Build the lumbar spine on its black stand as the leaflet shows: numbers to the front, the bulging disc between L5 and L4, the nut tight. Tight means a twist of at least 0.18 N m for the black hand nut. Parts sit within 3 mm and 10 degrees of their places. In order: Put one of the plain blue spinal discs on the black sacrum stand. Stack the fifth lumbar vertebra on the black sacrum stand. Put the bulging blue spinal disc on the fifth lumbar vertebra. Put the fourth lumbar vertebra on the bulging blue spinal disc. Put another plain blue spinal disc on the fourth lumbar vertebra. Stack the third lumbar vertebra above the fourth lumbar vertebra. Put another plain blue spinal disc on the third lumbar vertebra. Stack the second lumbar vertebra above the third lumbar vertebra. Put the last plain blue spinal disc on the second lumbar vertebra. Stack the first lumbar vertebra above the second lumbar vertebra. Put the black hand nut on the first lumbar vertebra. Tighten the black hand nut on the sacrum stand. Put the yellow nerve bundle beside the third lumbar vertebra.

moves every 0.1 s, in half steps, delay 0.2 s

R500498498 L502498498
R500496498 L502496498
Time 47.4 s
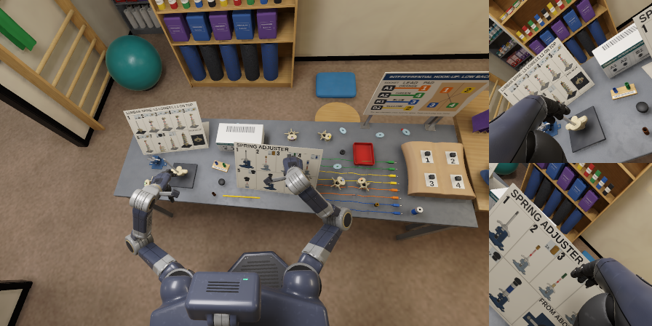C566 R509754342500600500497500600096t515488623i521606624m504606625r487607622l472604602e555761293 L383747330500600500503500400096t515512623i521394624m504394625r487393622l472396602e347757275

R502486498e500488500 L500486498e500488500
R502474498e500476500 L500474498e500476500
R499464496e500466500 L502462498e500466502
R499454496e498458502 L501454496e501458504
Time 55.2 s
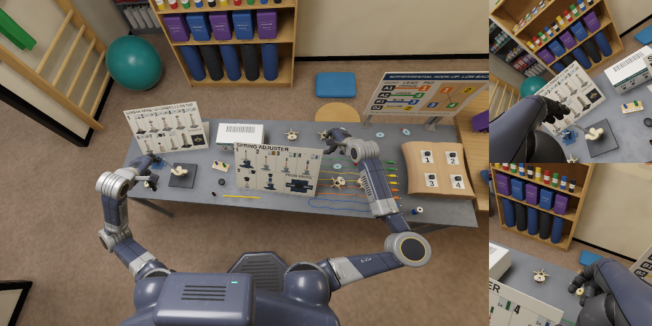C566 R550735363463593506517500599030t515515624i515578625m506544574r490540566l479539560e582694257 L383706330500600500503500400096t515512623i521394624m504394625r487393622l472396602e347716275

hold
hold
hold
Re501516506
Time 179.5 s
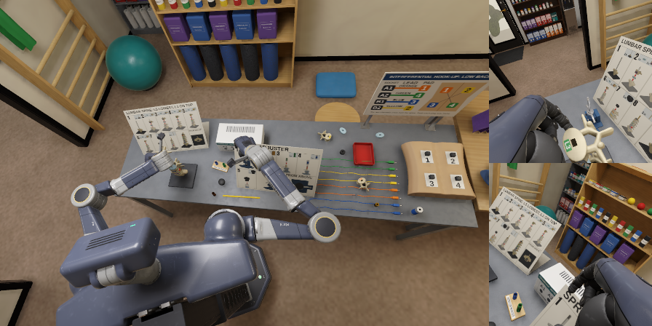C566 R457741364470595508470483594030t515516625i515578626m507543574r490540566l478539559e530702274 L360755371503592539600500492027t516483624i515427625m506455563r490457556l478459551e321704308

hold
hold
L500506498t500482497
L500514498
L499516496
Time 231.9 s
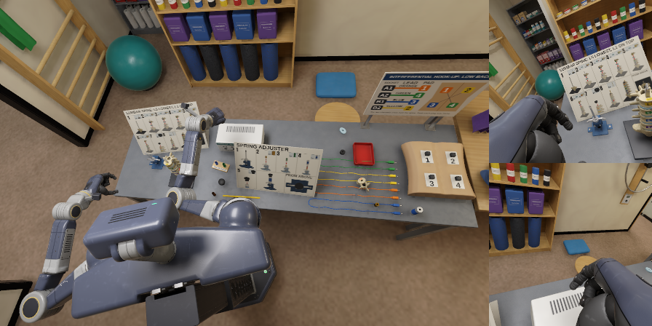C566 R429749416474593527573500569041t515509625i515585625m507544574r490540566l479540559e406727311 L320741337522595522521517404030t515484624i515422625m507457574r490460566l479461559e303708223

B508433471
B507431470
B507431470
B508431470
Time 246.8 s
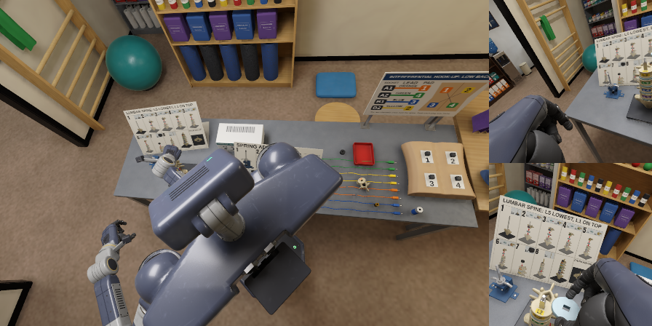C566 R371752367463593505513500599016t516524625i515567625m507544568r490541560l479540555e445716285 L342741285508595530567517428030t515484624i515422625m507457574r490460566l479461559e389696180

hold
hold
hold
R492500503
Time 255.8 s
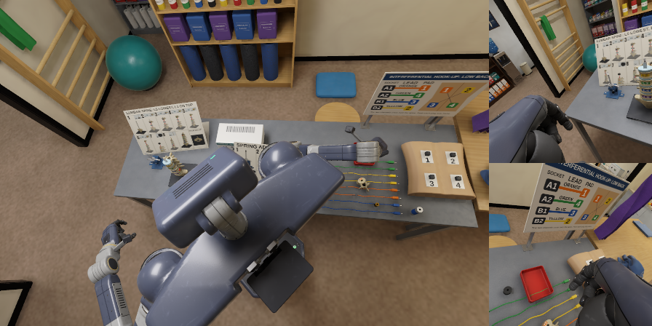C566 R593746356493599510586501551038t515510625i515583625m506544574r490540566l479539559e514735357 L343741285508595530567517428030t515484624i515422625m507457574r490460566l479461559e389696180

R532620483497508496500
R516628489
R505600493
R502548498e484510488
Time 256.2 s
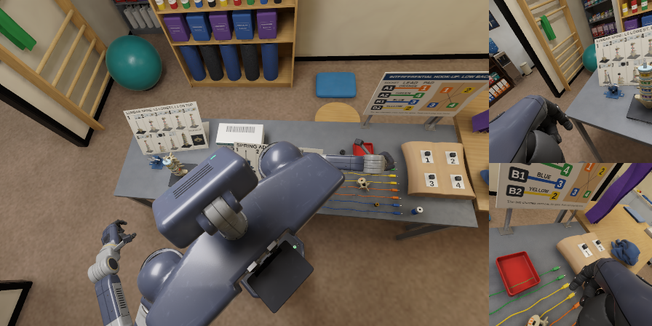C566 R604770350495600508590501544038t515510625i515583625m506544574r490540566l479539559e514739351 L343741285508595530567517428030t515484624i515422625m507457574r490460566l479461559e389696180

R500512500e492502501
hold
hold
hold
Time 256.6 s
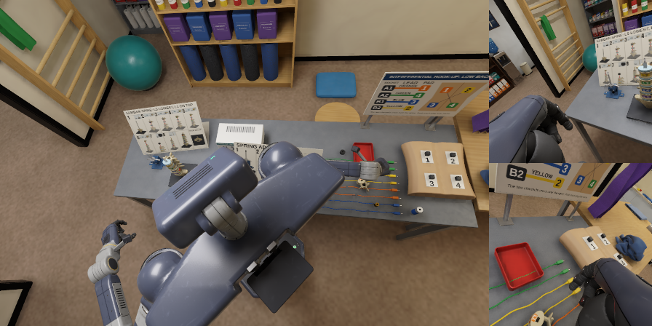C566 R604780350496600508590500543038t515510625i515583625m506544574r490540566l479539559e511741347 L343741285508595530567517428030t515484624i515422625m507457574r490460566l479461559e389696180

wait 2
R500502498
hold
R500500500
hold
R502508500
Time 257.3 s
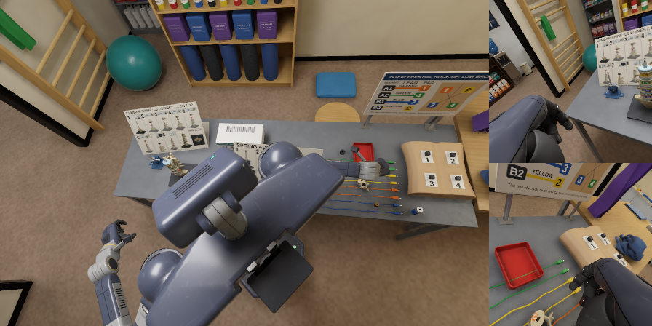C566 R604780350496600508590500543038t515510625i515583625m506544574r490540566l479539559e510742347 L343741285508595530567517428030t515484624i515422625m507457574r490460566l479461559e389696180

R503554495
R505602493
R507614491
R505600493
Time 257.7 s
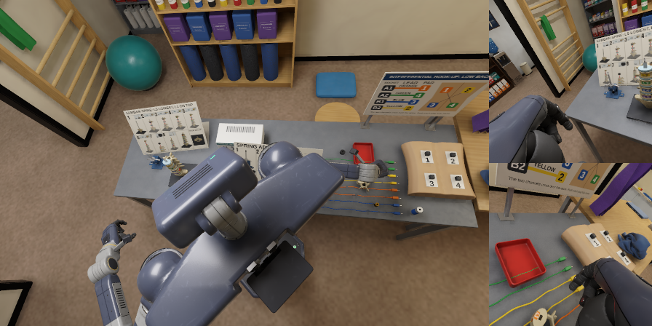C566 R604788349496600507590500543038t515510625i515583625m506544574r490540566l479539559e510742346 L343741285508595530567517428030t515484624i515422625m507457574r490460566l479461559e389696180

R503576493e507500495
R503552495
R502526498
hold
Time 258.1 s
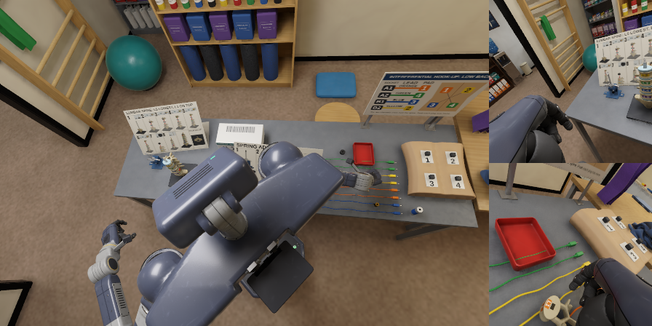C566 R605808348496600508590501543038t515510625i515583625m506544574r490540566l479539559e510744342 L343741285508595530567517428030t515484624i515422625m507457574r490460566l479461559e389696180

R500500500
hold
hold
R503506504
R505514505
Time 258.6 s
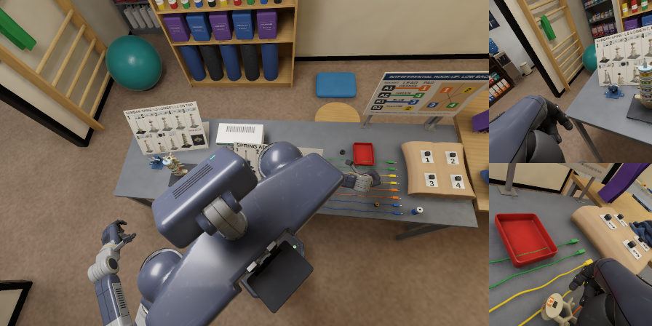C566 R605810348496600508590500543038t515510625i515583625m506544574r490540566l479539559e511744342 L343741285508595530567517428030t515484624i515422625m507457574r490460566l479461559e389696180

R508520509500502500500
R508526509
R507528507
R505528505
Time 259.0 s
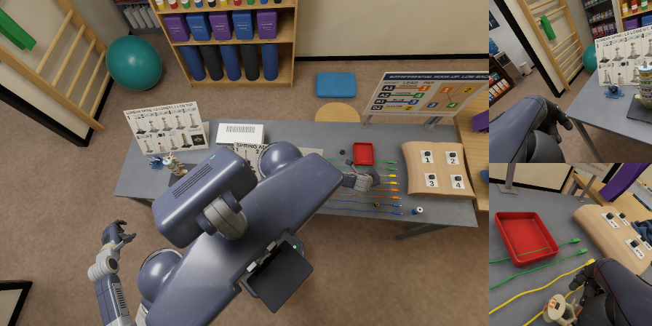C566 R606813349496600508590500543038t515510625i515583625m506544574r490540566l479539559e512743343 L343741285508595530567517428030t515484624i515422625m507457574r490460566l479461559e389696180

R502524502
R502520500
R502514500
R500508500
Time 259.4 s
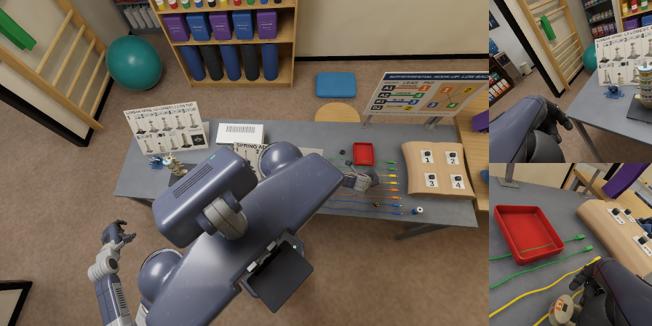C566 R607819350496600508590500543038t515510625i515583625m506544574r490540566l479539559e515743343 L343741285508595530567517428030t515484624i515422625m507457574r490460566l479461559e389696180

R500504500
hold
hold
Rt500503500i500496500
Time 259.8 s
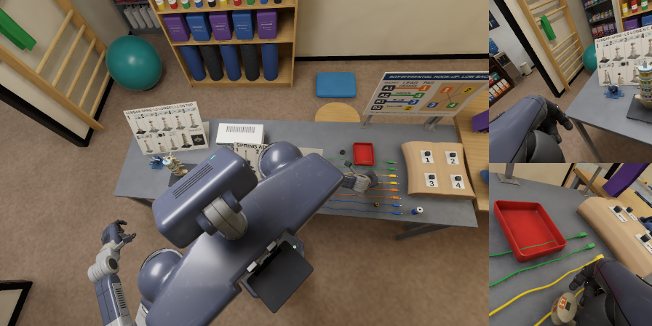C566 R607821351496600508591500543038t515510625i515583625m506544574r490540566l479539559e516743342 L343741285508595530567517428030t515484624i515422625m507457574r490460566l479461559e389696180

Rt500504500i500495500
Rt500504500i500495500
Rt500504500i500495500
Rt500504500i500495500
Ri500495500
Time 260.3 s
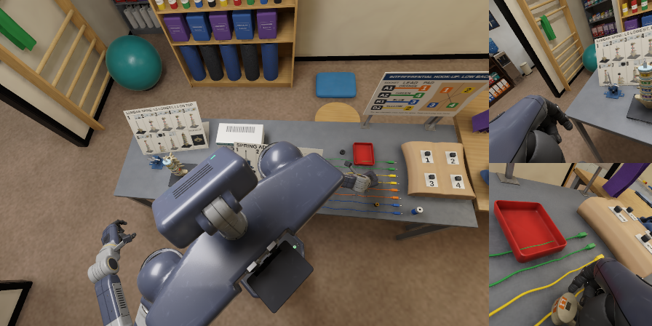C566 R607821351496600508590500543032t515514625i515578625m506544574r490540566l479539559e516743342 L343741285508595530567517428030t515484624i515422625m507457574r490460566l479461559e389696180

Rt500504500i500495500
Rt500504500i500495500
Rt500505500i500495500
Rt500503499i500497499
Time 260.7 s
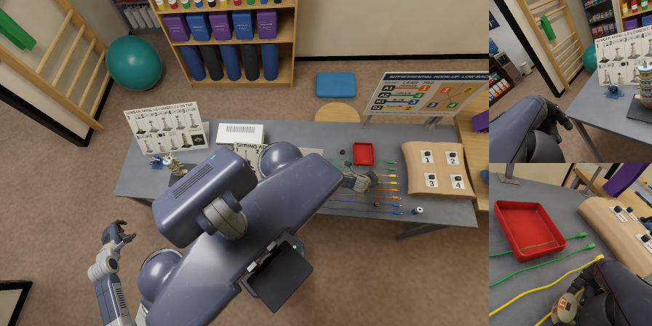C566 R607821351496600508590500543025t515518625i515572626m506544574r490540566l479539559e516743342 L343741285508595530567517428030t515484624i515422625m507457574r490460566l479461559e389696180

Rt500509498i501491498m500500498r500500498l500500499
Rt501516497i502484496m500500497r500500497l500500497
Rt501517497i502483496m500500497
Rt501518496i502483495m500500497r500500497l501500497
Rm500500497r500500497
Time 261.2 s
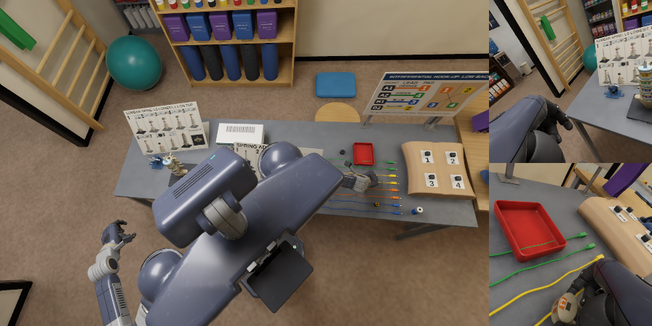C566 R607821351496600508590500543022t515520624i516570625m506544572r491540564l479539557e516743342 L343741285508595530567517428030t515484624i515422625m507457574r490460566l479461559e389696180

Ri502483496m500500497l501501498
Rm500500497r499500497l500500498
hold
R502490498m500500497r500501497l500500498
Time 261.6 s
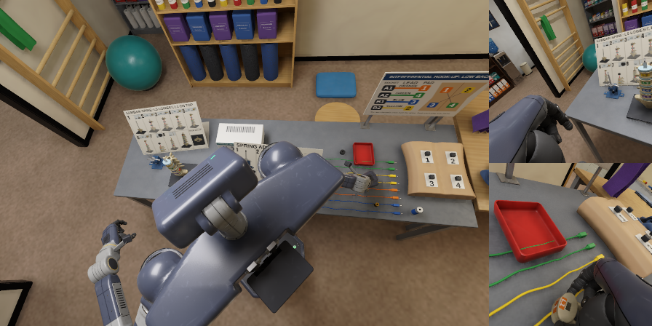C566 R607821351496600508590500543022t515520624i516570625m506544568r491540560l479540555e516743342 L343741285508595530567517428030t515484624i515422625m507457574r490460566l479461559e389696180

R502478498
R502462500i502482495m500500497l500501498
R504444501
R512422500m500501498r499501499l500501499e497494517
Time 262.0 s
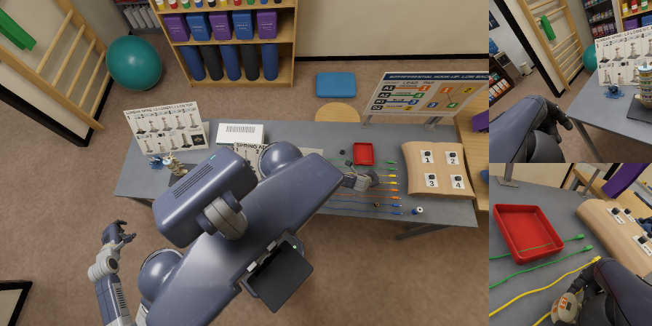C566 R607818350496600508591500543022t515521624i516571625m506544565r490541557l479540552e515743343 L343741285508595530567517428030t515484624i515422625m507457574r490460566l479461559e389696180

R518402499e506488525
R522386500e517482530
R525376502r500502499l500501500e528476532
R526370500e538470534
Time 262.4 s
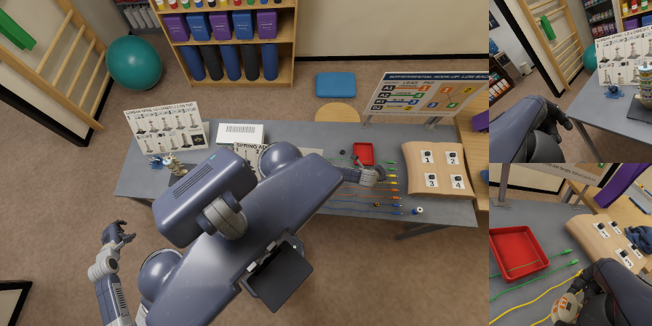C566 R610799351497600508591500542022t515521624i515570625m506545563r490542557l478541551e514742346 L343741285508595530567517428030t515484624i515422625m507457574r490460566l479461559e389696180

R526370500e549464537
R526370500e555458536
R527370502e558450533
R527370502e562444530
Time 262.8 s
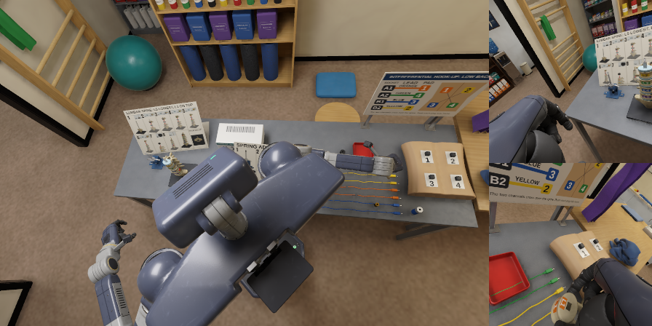C566 R615770351496600508591500542022t515521624i515570625m506545563r490543556l478542551e522735353 L343741285508595530567517428030t515484624i515422625m507457574r490460566l479461559e389696180

R519374503e557444527
R478396514500496500500e520464525
R432426528500490500500
R397462539500488500500
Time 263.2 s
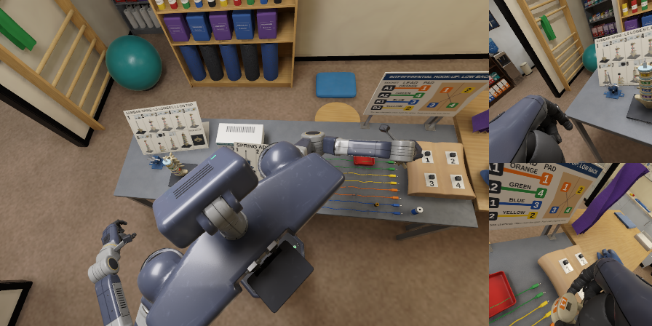C566 R619742352497600508590500543022t515521624i515570625m506545563r490543556l478542551e535724360 L343741285508595530567517428030t515484624i515422625m507457574r490460566l479461559e389696180

R380490544500486502500
R374500545500486502500
R375502543500486502500
R375504541500486502500e397536479
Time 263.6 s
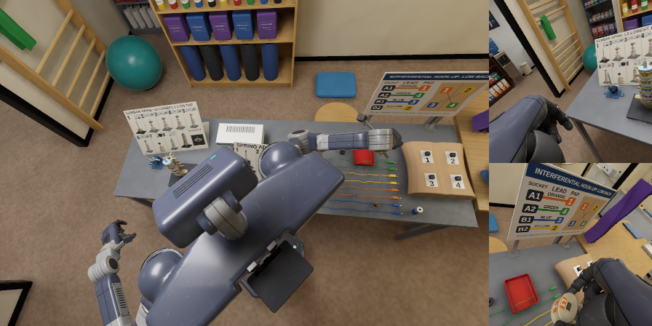C566 R596734361496600507586500551022t515521624i515570625m506545563r490543556l478542551e523727364 L343741285508595530567517428030t515484624i515422625m507457574r490460566l479461559e389696180

R375502543500484502500e397534468
R375502543500484502500e403534451
R375502541500486502500e410534436
R375502543500486502500
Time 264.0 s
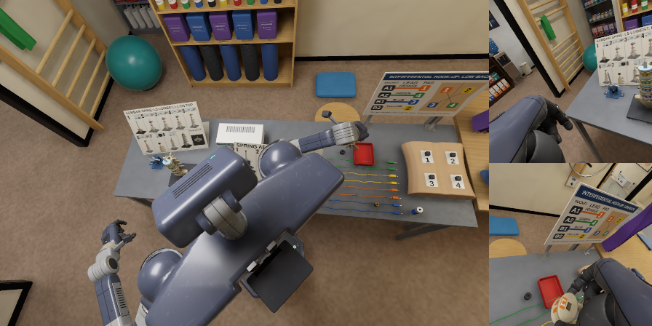C566 R568734371495600507580499560022t515521624i515570625m506545563r490543556l478542551e500735359 L343741285508595530567517428030t515484624i515422625m507457574r490460566l479461559e389696180

R375502543500486502500
R377502543500486502500
R377500543500486500500
R378500545498486500500
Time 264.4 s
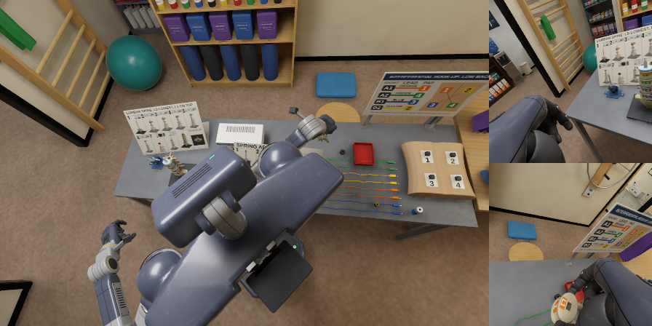C566 R540735381495600507574499567022t515521624i515570625m506545563r490543556l478542551e483742342 L342741285508595530567517428030t515484624i515422625m507457574r490460566l479461559e389696180

R378502545498486502500
R378502545500486502500
R377500543500486502500
R377500543500484502500
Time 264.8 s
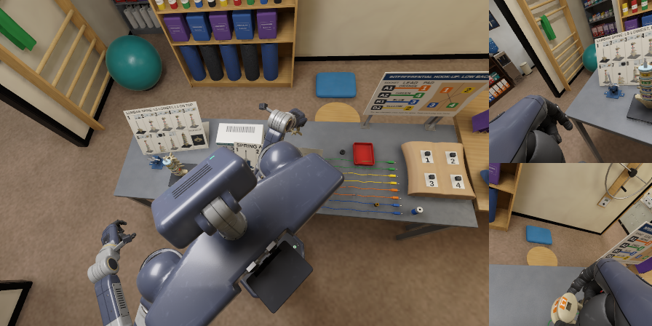C566 R512735391494600506567500574022t515521624i515570625m506545563r490543556l478542551e478745328 L342741285508595530567517428030t515484624i515422625m507457574r490460566l479461559e389696180

R377500541500484502500
R375500527500476500500t502517496
R372500509500466500500
R373498491500456502500e480494479
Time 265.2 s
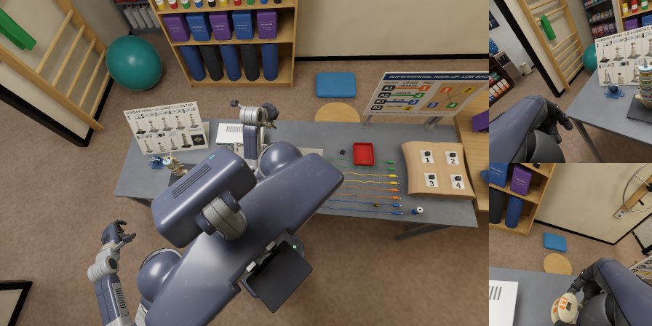C566 R484735400493600505557500582022t515521624i515570625m506545563r490543556l478542551e471743326 L342741285508595530567517428030t515484624i515422625m507457574r490460566l479461559e389696179

R375498478500450502500
R374498472500448502500
R376500472500446502500
R374500474500446502500
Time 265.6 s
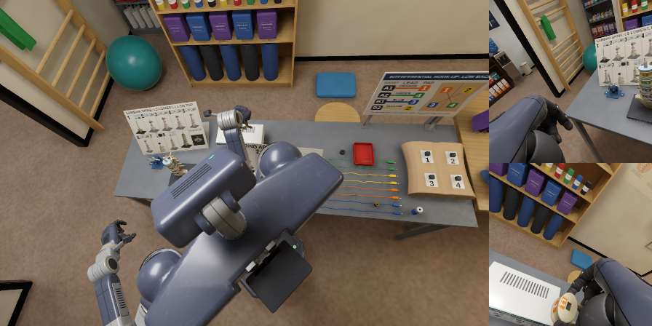C566 R455735398492600502526500597022t516520624i515570625m506545563r490543556l478542551e467742322 L342741285508595530567517428030t515484624i515422625m507457574r490460566l479461559e389696179

R374500474500446502500
R374500472500446502500
R374498472500446502500
R374498472500446500500
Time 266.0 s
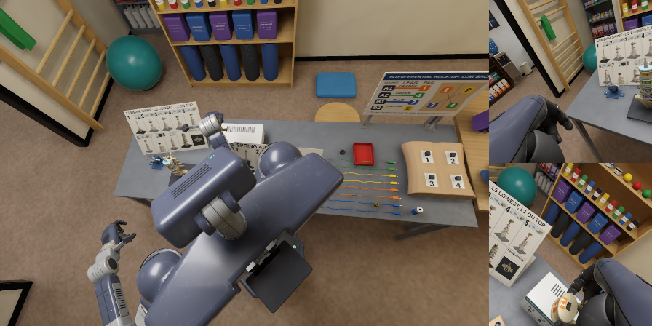C566 R426735392492600499485500599022t516520624i515570625m506545563r490543556l478542551e463740320 L342741285508595530567517428030t515484624i515422625m507457574r490460566l479461559e389696179

R374498474500446500500e456470505
R374498474498446502500
R384498475499450504500
R433498485501470504500
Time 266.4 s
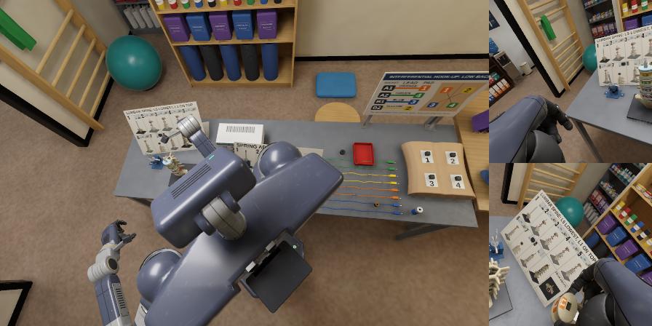C566 R397735385494600495446501584022t516520624i515570625m506545563r490543556l478542551e455734321 L342741285508595530567517428030t515484624i515422625m507457574r490460566l479461559e389696179

R481498497
R505498503500500502500
hold
hold
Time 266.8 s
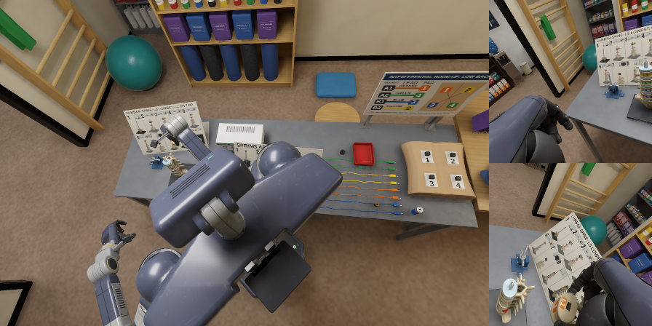C566 R383735382494600494431500573022t516520624i515570625m506545563r490543556l478542551e449729323 L342741285508595530567517428030t515484624i515422625m507457574r490460566l479461559e389696179

hold
hold
R504500501
hold
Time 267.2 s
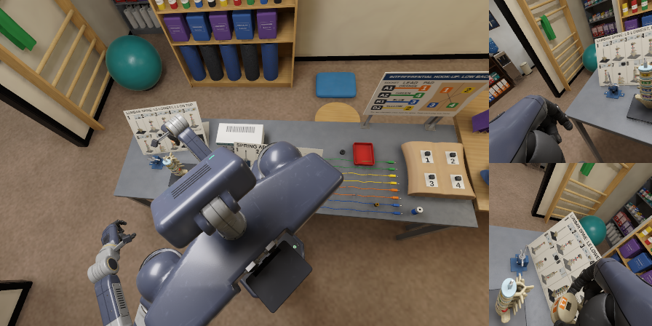C566 R384735383494600494432500573022t516520624i515570625m506545563r490543556l478542551e449730323 L342741285508595530567517428030t515484624i515422625m507457574r490460566l479461559e389696179

hold
hold
hold
R449500488500476500500
R401506478500452500500
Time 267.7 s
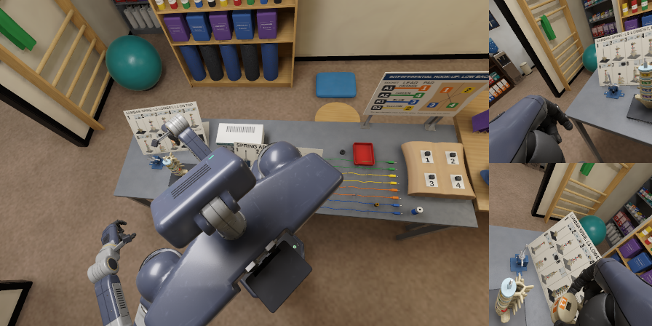C566 R384735383494600494432500573022t516520624i515570625m506545563r490543556l478542551e450730323 L342741285508595530567517428030t515484624i515422625m507457574r490460566l479461559e389696179

R408524483500444500500
R438542494500444502500
R468548501500448502500
R488548504500456502500
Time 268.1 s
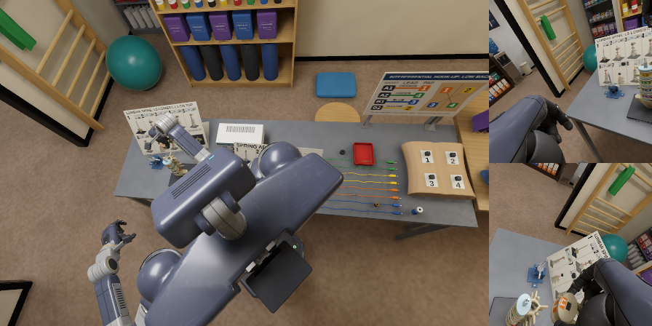C566 R368738380497600492414501550022t516520624i515570625m506545563r490543556l478542551e444723328 L342741285508595530567517428030t515484624i515422625m507457574r490460566l479461559e389696179

R499538504501466504500
R500526502500476502500
R500514500500488502500
hold
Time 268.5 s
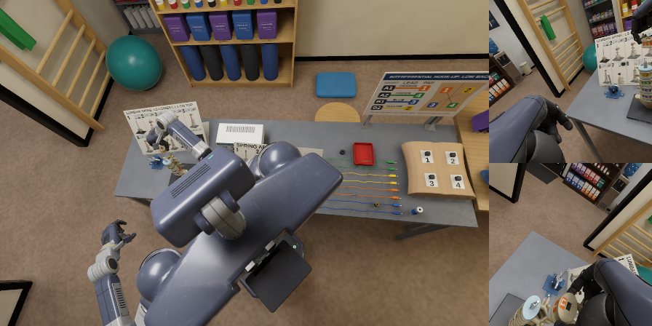C566 R363748380499600491402500519022t516520624i515570625m506545563r490543556l478542551e444721334 L343741285508595530567517428030t515484624i515422625m507457574r490460566l479461559e389696179

hold
R504498499500500500500
hold
R504498499
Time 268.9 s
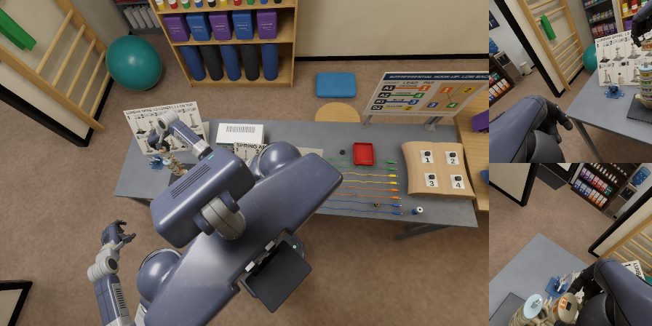C566 R363750380499600491401500513022t516520624i515570625m506545563r490543556l478542551e445721335 L342741285508595530567517428030t515484624i515422625m507457574r490460566l479461559e389696179

R501498492502498500500
R499500482502496502500
R495502472504494501500
R495502468504494501500t500517496
R495504472504496501500
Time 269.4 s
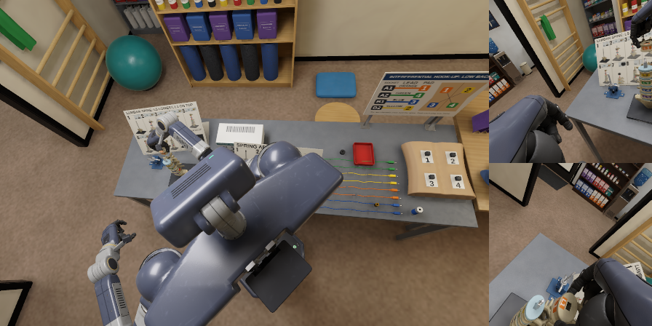C566 R362750379499600492401500512022t516520624i515570625m506545563r490543556l478542551e445722334 L342741285508595530567517428030t515484624i515422625m507457574r490460566l479461559e389696179

R499506480502496502500
R500504490
R501504496e497498492
R502506500
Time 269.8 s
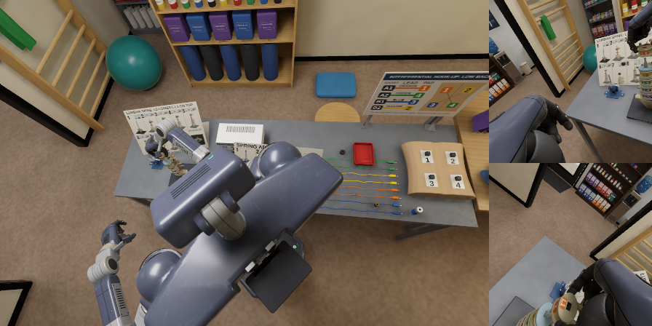C566 R361752373498600495400499508022t515520624i515570625m506545563r490543556l478542551e446724331 L342741285508595530567517428030t515484624i515422625m507457574r490460566l479461559e389696179

R502506500
R504504501
R504504499
R504506499
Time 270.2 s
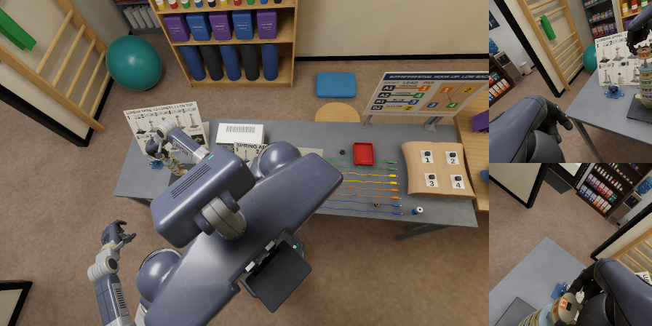C566 R360753372498600495400498508022t515520624i515570625m506545563r490543556l478542551e445724330 L342741285508595530567517428030t515484624i515422625m507457574r490460566l479461559e389696179

R504506499
R504506499
R504506499500500500500
hold
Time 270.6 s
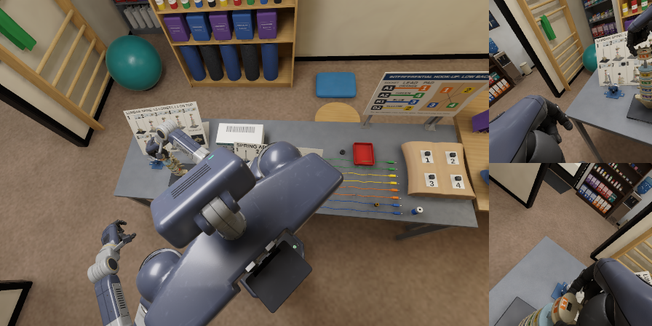C566 R360754372498600495400498508022t515520624i515570625m506545563r490543556l478542551e446724330 L342741285508595530567517428030t515484624i515422625m507457574r490460566l479461559e389696179

hold
R504498499
R504490499t503517497
R504490499
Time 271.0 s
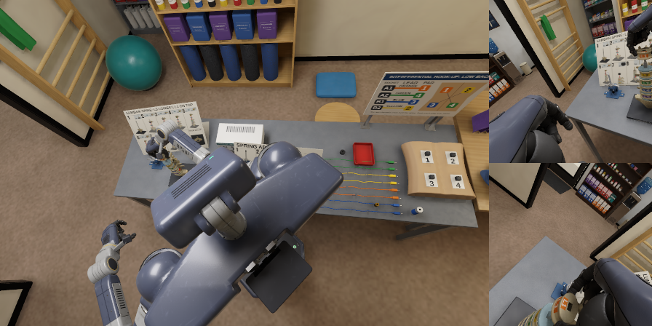C566 R360754373497600495400498508022t515520624i515570625m506545563r490543556l478542551e446724330 L342741285508595530567517428030t515484624i515422625m507457574r490460566l479461559e389696179

hold
hold
hold
hold
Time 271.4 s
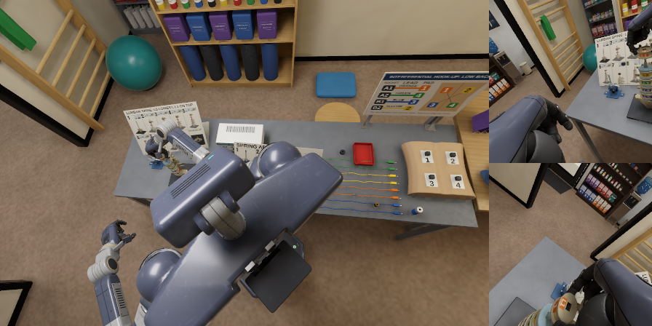C566 R360753372498600495400498508023t516520624i515570625m506545563r490543556l478542551e445724330 L342741285508595530567517428030t515484624i515422625m507457574r490460566l479461559e389696179

hold
R504498499
Rt500518496
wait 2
R502500500502500502500
R502502500504500501500
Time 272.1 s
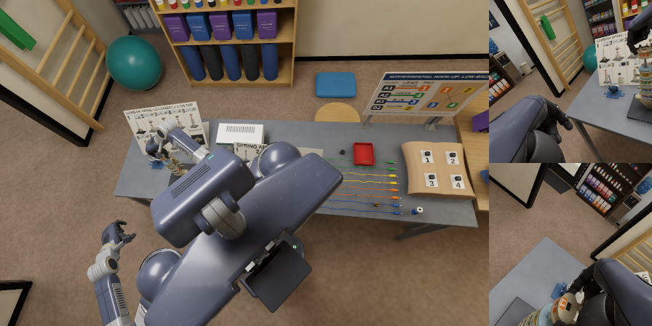C566 R360753372498600495400498508022t516520624i515570625m506545563r490543556l478542551e445724330 L342741285508595530567517428030t515484624i515422625m507457574r490460566l479461559e389696179

hold
R502500500502500500500
R502502500
R504504499
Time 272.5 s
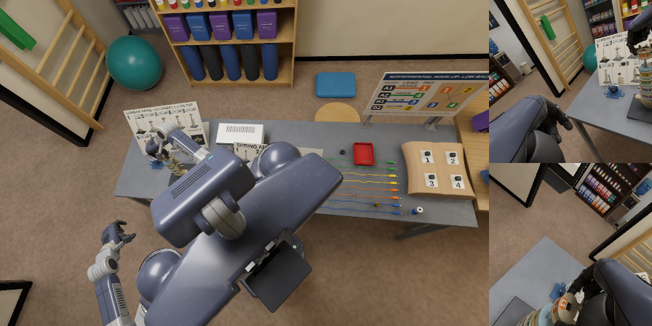C566 R360753372497600497400498508022t515520624i515570625m506545563r490543556l478542551e446725329 L342741285508595530567517428030t515484624i515422625m507457574r490460566l479461559e389696179

R504506499
R504508499
hold
hold
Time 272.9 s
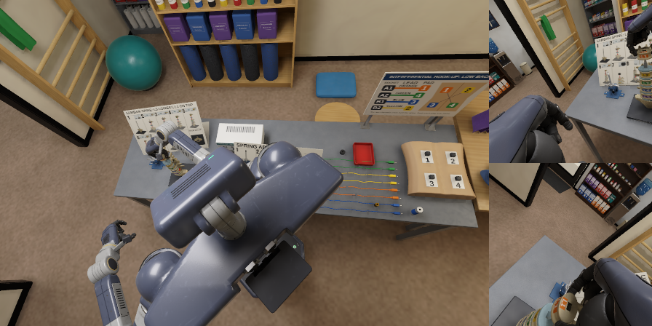C566 R360754372497600498400498508022t515520624i515570625m506545563r490543556l478542551e446725329 L342741285508595530567517428030t515484624i515422625m507457574r490460566l479461559e389696179

R504498499
R504492499
R504492499
hold
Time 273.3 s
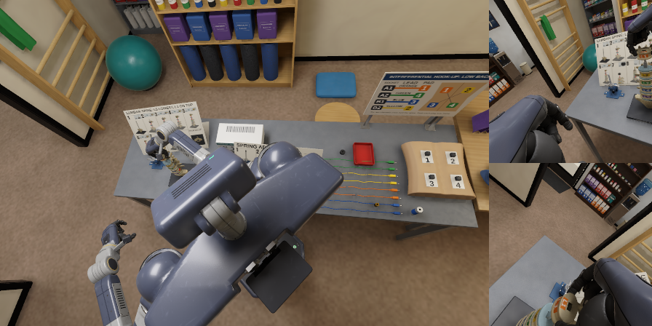C566 R360754372498600498400498508022t515520624i515570625m506545563r490543556l478542551e446725329 L342741285508595530567517428030t515484624i515422625m507457574r490460566l479461559e389696179

R504496499
hold
hold
R502500500500504502500
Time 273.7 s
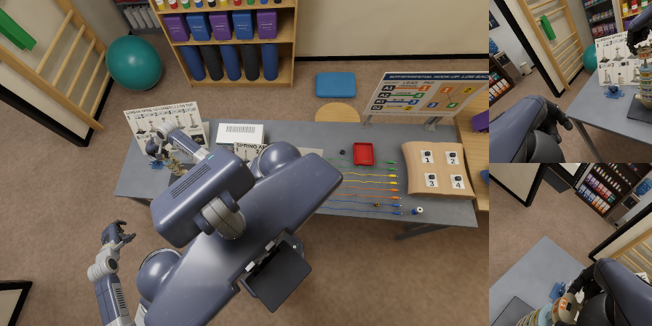C566 R360753372498600498400498508022t515520624i515570625m506545563r490543556l478542551e446725329 L342741285508595530567517428030t515484624i515422625m507457574r490460566l479461559e389696179

R502500500500506502500
R504500499500504500500t503518497
R504500497
R504502497
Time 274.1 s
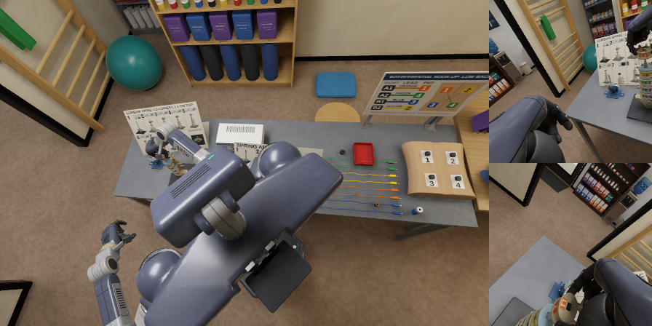C566 R360753372497600498401497510022t515520624i515570625m506545563r490543556l478542551e446725329 L342741285508595530567517428030t515484624i515422625m507457574r490460566l479461559e389696179

R502504500
R502506500
R504506499
hold
